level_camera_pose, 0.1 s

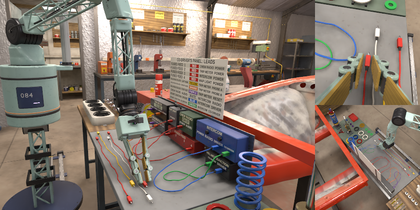R -47 454 754, 26 79 -55, -90 0 -43, 20. Camera 483, 0 23 97, 100 -1 0
R488614439526579445410500457020

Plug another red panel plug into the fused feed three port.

R488614439527579445410500457000
